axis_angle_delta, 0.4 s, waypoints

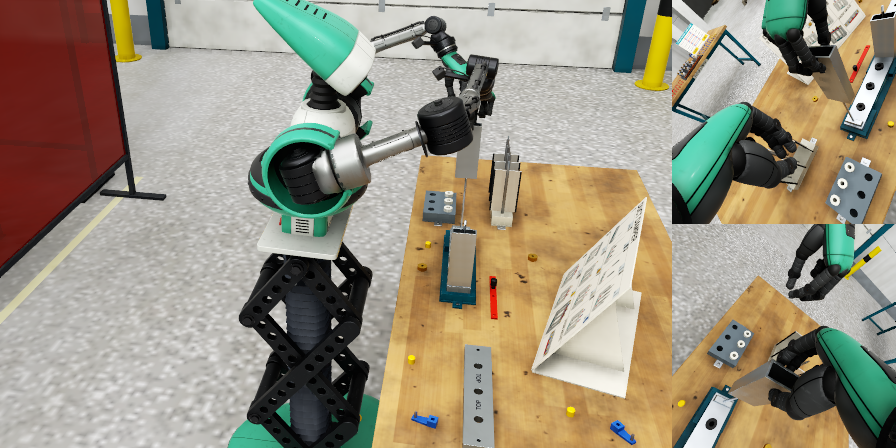R 353 265 344, 1 -1 -100, 3 100 -1, 19, tips 15 28 124, 25 62 126, 7 63 125, -10 43 56, -22 42 51. L 315 429 356, -1 -1 -100, -82 57 0, 4, tips 15 -38 124, 24 -56 125, 6 -57 125, -10 -40 66, -21 -39 60. Base. Camera 289 -1487 1012, -14 86 -49, 99 16 0

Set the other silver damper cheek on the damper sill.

right position: -0.1 0.1 -10.1; gripper: 0.4; thumb: 0.2 1.4 -0.4; index: -0.2 -0.8 -0.2; middle: -0.1 -0.7 -0.3; ring: 0.0 0.0 0.0; little: 0.0 0.0 0.0
left position: 0.0 0.0 0.0; gripper: 0.4; thumb: 0.0 0.0 0.0; index: 0.0 -0.1 0.0; middle: 0.0 0.0 0.0; ring: 0.0 0.0 0.0; little: 0.0 0.0 0.0
base: 0.0 0.0 0.0
